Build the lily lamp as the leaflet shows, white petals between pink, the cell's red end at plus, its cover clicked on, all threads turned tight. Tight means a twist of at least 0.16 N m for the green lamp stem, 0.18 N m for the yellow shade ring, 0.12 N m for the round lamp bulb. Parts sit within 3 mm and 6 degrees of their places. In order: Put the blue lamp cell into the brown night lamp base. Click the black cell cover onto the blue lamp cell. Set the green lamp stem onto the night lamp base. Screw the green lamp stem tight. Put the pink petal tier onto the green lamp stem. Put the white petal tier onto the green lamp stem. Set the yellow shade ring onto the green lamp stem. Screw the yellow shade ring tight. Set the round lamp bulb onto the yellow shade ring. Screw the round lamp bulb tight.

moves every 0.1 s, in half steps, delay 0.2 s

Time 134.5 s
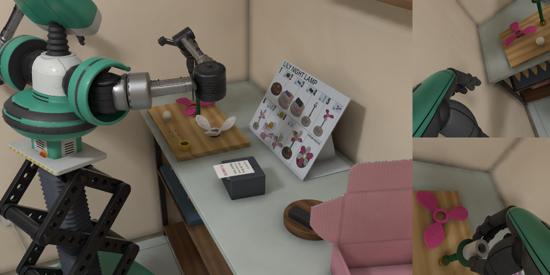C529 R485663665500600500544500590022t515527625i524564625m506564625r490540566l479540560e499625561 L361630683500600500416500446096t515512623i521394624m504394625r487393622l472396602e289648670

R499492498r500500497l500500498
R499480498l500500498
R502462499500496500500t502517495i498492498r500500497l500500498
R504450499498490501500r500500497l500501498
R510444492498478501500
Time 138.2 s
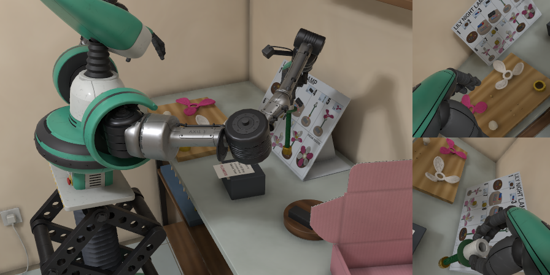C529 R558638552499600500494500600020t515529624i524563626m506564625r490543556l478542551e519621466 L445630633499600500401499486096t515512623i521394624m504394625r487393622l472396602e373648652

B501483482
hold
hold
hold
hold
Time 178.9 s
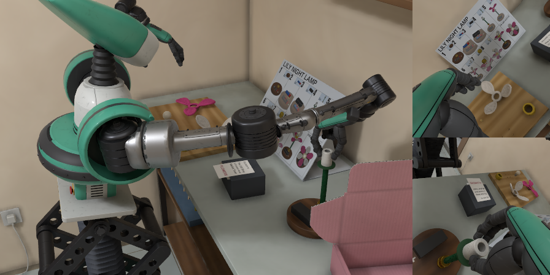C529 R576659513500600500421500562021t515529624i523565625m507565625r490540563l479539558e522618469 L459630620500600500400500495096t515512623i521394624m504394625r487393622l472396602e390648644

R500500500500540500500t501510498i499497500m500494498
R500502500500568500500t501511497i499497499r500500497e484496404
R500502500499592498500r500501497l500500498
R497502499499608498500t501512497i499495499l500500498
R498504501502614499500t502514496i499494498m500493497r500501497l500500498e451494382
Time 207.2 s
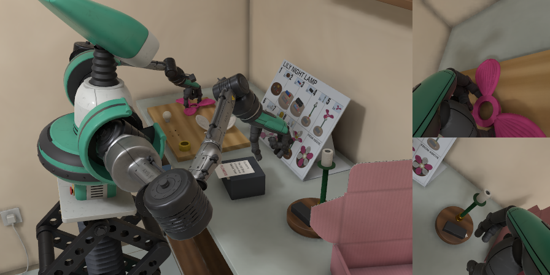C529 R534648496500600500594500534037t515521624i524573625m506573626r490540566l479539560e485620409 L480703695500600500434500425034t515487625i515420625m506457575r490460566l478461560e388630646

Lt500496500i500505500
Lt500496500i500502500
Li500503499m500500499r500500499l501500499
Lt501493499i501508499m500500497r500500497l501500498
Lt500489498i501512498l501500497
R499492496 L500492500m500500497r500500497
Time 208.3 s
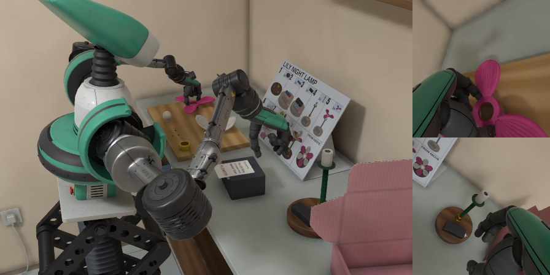C529 R533643495500600500594500535037t515521624i524573625m506573626r490540566l479539560e484620409 L480699695500600500434500425026t515483624i515426625m506457569r490460562l479461556e387630646

R469396462500488500500 L535402449499512498500i501513498m500500497r500499497l500500498
R459406451500484500500 L536400447500512500500
R447440436501480502500 L537400448498512501500m500500497l500499498
R439492424499476503500 L539400448498512501500
R441538426499476503500 L538400446498512501500i502512498m500499498r499499499
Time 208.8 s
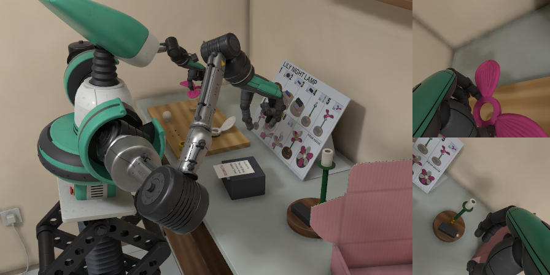C529 R526619487501600501590499544037t515520624i524573626m506573626r490540566l479539560e482617408 L486677685501600501428501430026t515482624i515426625m506457565r491460558l479461553e386629645

R452564439498480501500e421588475 L538400446500514500500
R465564457498486501500e429574485 L539402443500514500500m500499499r499499499l500499499
R478548474499490503500 L541408443498514501500
R486528486 L546418434498516501500e550470509
Re487508498 L554430425498518501500r500498499l500499500e551462507
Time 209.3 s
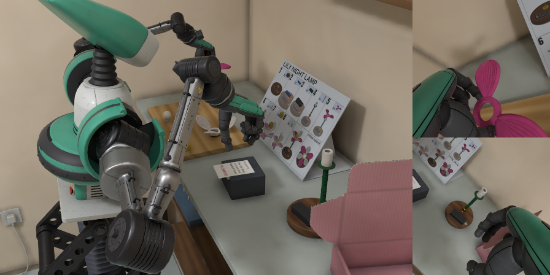C529 R514626471501600500581499558037t515521624i524573626m506573626r490540566l479539560e466636402 L495652671501600501421501439027t515483624i515426625m506456563r490459557l478460551e393625648

R499502498500500500500 L560446414500520500500e553460504
L563464409500520500500
L565480404500522500500
L567492403499524498500
L567498403499524498500
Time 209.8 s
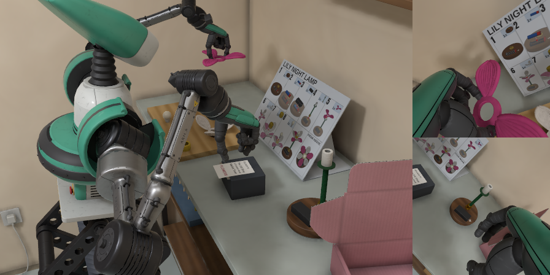C529 R512630469500600500580500560037t515521624i524573626m506573626r490540566l479539560e462640402 L508636652500600501412500452027t515483624i515426625m506455562r490457556l478458551e406617650

L566500402497524499500e567472491
L566500402498522501500e567468486
L565498402500522500500e568468482
L565500402499522498500
L567498403499524498500
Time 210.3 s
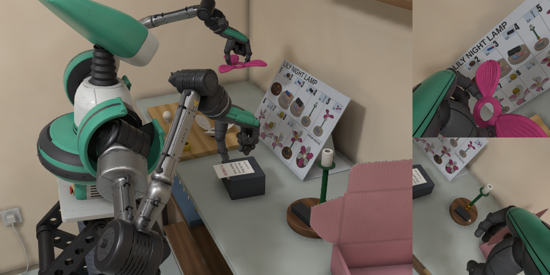C529 R512630469500600500580500560037t515521624i524573626m506573626r490540566l479539560e462639402 L524635627500600500404500470027t515483624i515426625m506455562r490457556l478458551e423609648

L567500403499524498500
L565500402499522498500
L562500407499520498500e570482460
L557498416499520498500
L546498432499516498500
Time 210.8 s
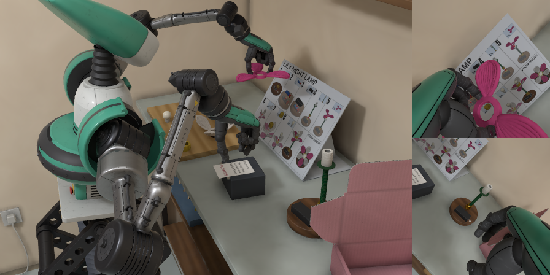C529 R512630469500600500580500560037t515521624i524573626m506573626r490540566l479539560e462640402 L540635602500600500400500490027t515483624i515426625m506455562r490457556l478458551e442604640

L532500452499512498500
L518500474
hold
L499498498
hold
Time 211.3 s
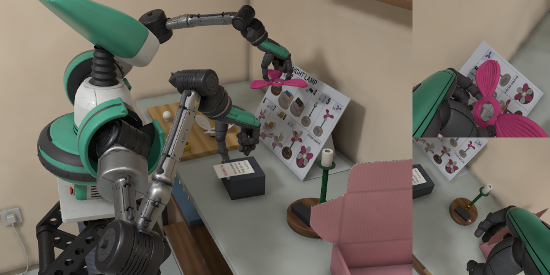C529 R512630469500600500580500560037t515521624i524573626m506573626r490540566l479539560e462640402 L550636587500600500400500503027t515483624i515426625m506455562r490457556l478458551e454602632

hold
hold
B500496500
B500488499
B500478499
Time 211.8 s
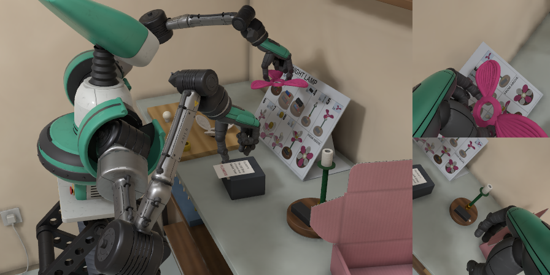C529 R512630469500600500580500560037t515521624i524573626m506573626r490540566l479539560e462640402 L551635587501600500400501502027t515483624i515426625m506455562r490457556l478458551e454602632

B500469499
B499461499
B499455499
B499450499
B500445498
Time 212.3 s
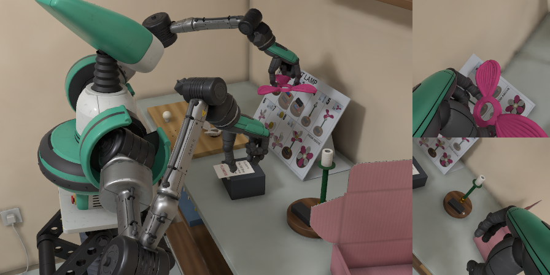C529 R516630456500600500580500560037t515521624i524573626m506573626r490540566l479539560e465640391 L555636573500600500400500503027t515483624i515426625m506455562r490457556l478458551e459602621

L502500499 B499441498
B499440498
B499440498
B500442498
B500445499
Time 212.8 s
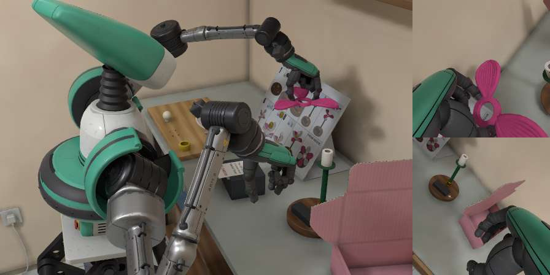C529 R525630428500600500580500560037t515521624i524573626m506573626r490540566l479539560e473640364 L565636545500600500400500503027t515483624i515426625m506455562r490457556l478458551e468602595

B499450499
B499455499
B499462499
B500471499
B500480499
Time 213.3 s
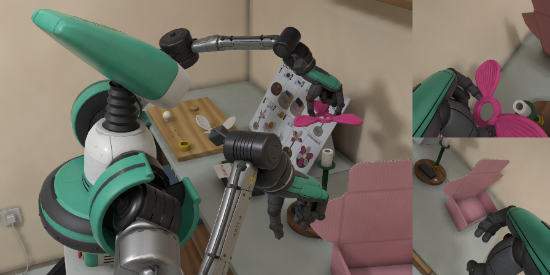C529 R533630404500600500580500559037t515521624i524573626m506573626r490540566l479539560e481640339 L573635520500600500400500504027t515483624i515426625m506455562r490457556l478458551e477602569

B500489499
hold
hold
hold
hold
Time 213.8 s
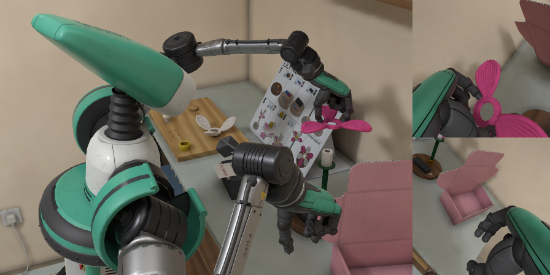C529 R535630397500600500581500559037t515521624i524573626m506573626r490540566l479539560e484640330 L576635513500600500400500504027t515483624i515426625m506455562r490457556l478458551e480602561

hold
L501510497
L499522498
L499540498
L499546498
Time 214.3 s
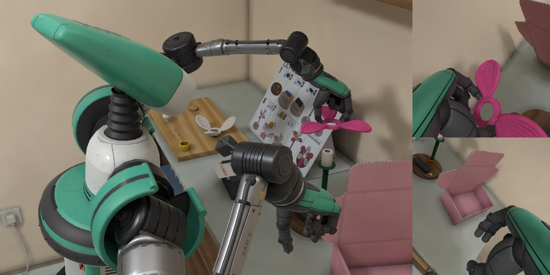C529 R535630397500600500581500559037t515521624i524573626m506573626r490540566l479539560e484640330 L576637513500600500400500504027t515483624i515426625m506455562r490457556l478458551e480603561

L499542498
L499530498
L499514498
hold
L500500500
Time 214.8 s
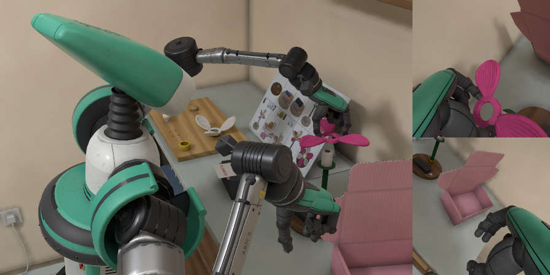C529 R535630397500600500581500559037t515521624i524573626m506573626r490540566l479539560e484640330 L576646513501600500400501504027t515483624i515426625m506455562r490457556l478458551e480606562

hold
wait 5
L496514499501502502500
L494528500501506502500
L494538500500508500500
L496536499e493510509
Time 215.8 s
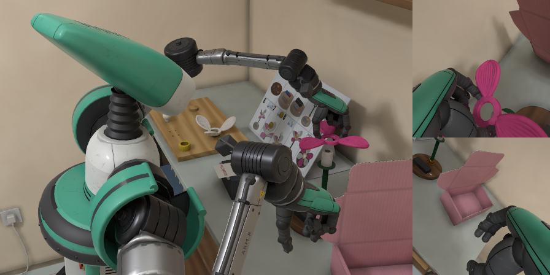C529 R535630397500600500581500559037t515521624i524573626m506573626r490540566l479539560e484640330 L575649513500600500400500506027t515483624i515426625m506455562r490457556l478458551e480608563

L497534499500504500500e499506503
L498528501
L498528501
L498530501
L499528498
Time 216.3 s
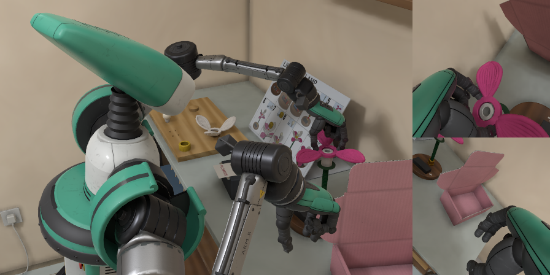C529 R535630397500600500581500559037t515521624i524573626m506573626r490540566l479539560e484639330 L575656513500600500400500509027t515482624i515426625m506455562r490457556l478458551e480610564

L499528498
L499526498
L498522501
L498514501
hold
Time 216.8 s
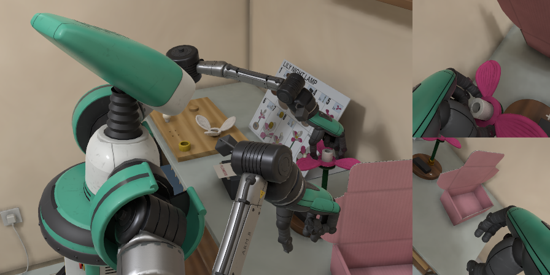C529 R535630397500600500581500559037t515521624i524573626m506573626r490540566l479539560e484640330 L575663513500600500400500509027t515482624i515426626m506455562r490457556l478458551e480613564

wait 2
Lt501494499i500506499
Lt499500500i500500501
Lt500501500i500499500
Lt500502500i501499500
Lt500502500i500498499
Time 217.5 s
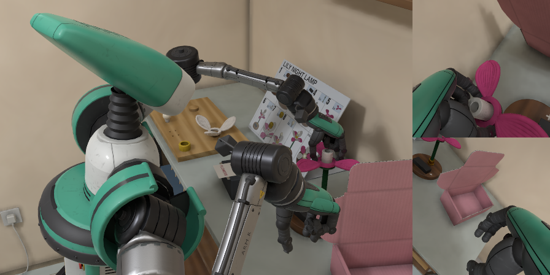C529 R535630397500600500581500559037t515521624i524573626m506573626r490540566l479539560e484640330 L575664513500600500400500509028t515483624i515425626m506455562r490457556l478458551e480613564

Lt500503500i500497500
Lt500506500i500493500m500502504r500502504l501502502
Lt500505500i500494500m500501509l500501503
Lt500503500m500501508r500502507l501502506
Lm500500513l500500504
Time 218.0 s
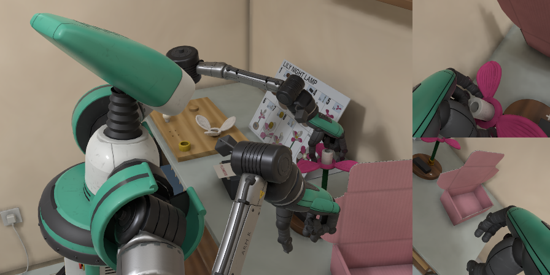C529 R535630397500600500581500559037t515521624i524573626m506573626r490540566l479539560e484640330 L575664513500600500400500509034t515487624i515421626m506455562r490457556l478458551e480613564

Lm500499511r500500503l500500502
Lm500498511r500500502l500500502
L501504497m500497511r500500502
L501490497r500500502
L504474499m499497509r500500502l501500501
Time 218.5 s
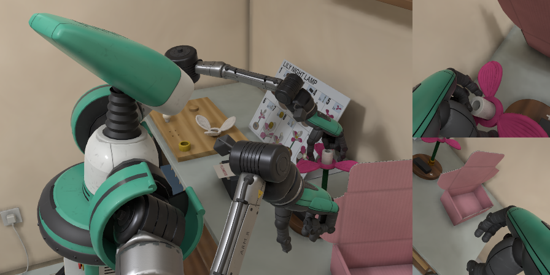C529 R534630397500600500581500559037t515521624i524573626m506573626r490540566l479539560e484640330 L574663513501600500400501509038t515490624i515417625m506458571r490459563l478460557e480613565

L504460501
L498450507m500500498e495474498
L489446517m500502494l500501501e485478505
L480458544m500502493e468490518
L471480579e450508533
